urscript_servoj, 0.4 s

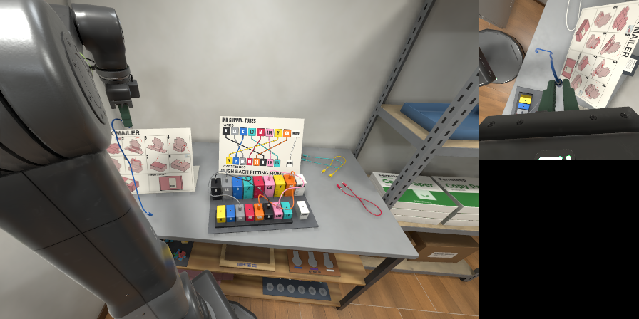R joints 7 10 69 6 90 -86, 485 -96 433, 20 8 -98, 97 -19 18, 11. Torso joints 427. Base. Head -38 39. Camera -101 -53 681, 62 -48 -62, -61 -79 0
servoj([0.1266, 0.1767, 1.2043, 0.1057, 1.5693, -1.5061])
rq_move(230)
set_torso([0.427])
set_base([0.000, 0.000, 0.0000])
set_head([-0.6565, 0.6722])

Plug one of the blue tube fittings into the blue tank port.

servoj([0.2780, 0.1575, 1.2314, 0.1314, 1.6202, -1.7695])
rq_move(255)
set_base([0.000, 0.000, -0.0004])
